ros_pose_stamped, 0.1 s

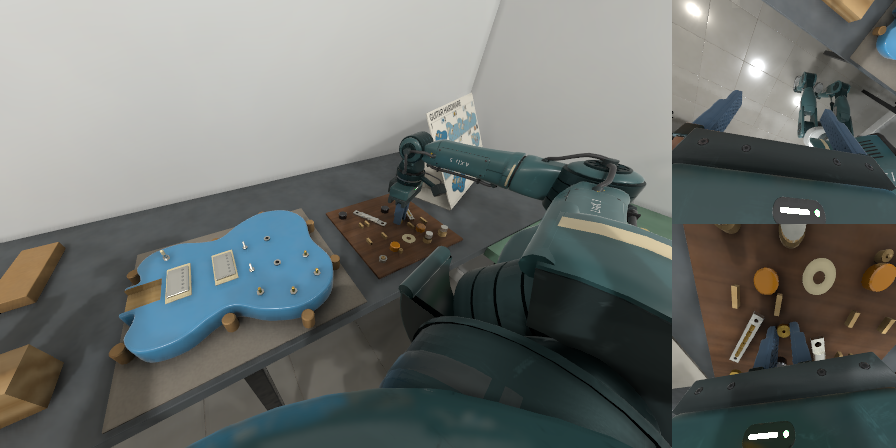R 347 -556 14, 1 1 -100, -15 99 1, 18. L 279 369 339, 0 0 -100, 0 -100 0, 110. Base. Head -43 39. Camera 91 -59 420, 56 -53 -63, -69 -73 0
right_pose: {position: {x: 0.3467, y: -0.5556, z: 0.0144}, orientation: {x: -0.074, y: 0.997, z: 0.003, w: 0.004}}
right_gripper: {position: 0.0176}
left_pose: {position: {x: 0.2793, y: 0.3689, z: 0.3388}, orientation: {x: 1.000, y: 0.000, z: 0.000, w: 0.000}}
left_gripper: {position: 0.1100}
base: {forward: 0.0000, left: 0.0000, turn_left: 0.000}
head: {pan: -0.758, tilt: 0.682}

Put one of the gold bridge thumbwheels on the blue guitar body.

right_pose: {position: {x: 0.3466, y: -0.5556, z: 0.0177}, orientation: {x: -0.074, y: 0.997, z: 0.003, w: 0.004}}
right_gripper: {position: 0.0002}
base: {forward: -0.0002, left: 0.0002, turn_left: 0.000}
head: {pan: -0.757, tilt: 0.682}
